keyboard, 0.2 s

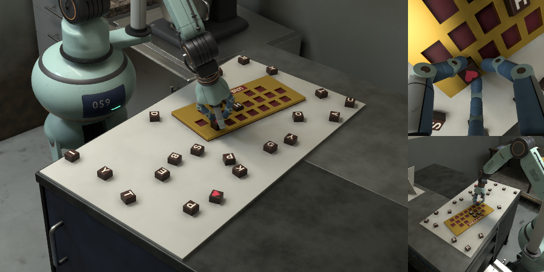R 75 994 1544, 24 95 20, 91 -15 -40, 25, tips 0 -22 147, 14 8 145, -19 12 147. Base. Camera 1962, 2 56 83, 100 -3 0

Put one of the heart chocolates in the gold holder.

> f5 l1 x15
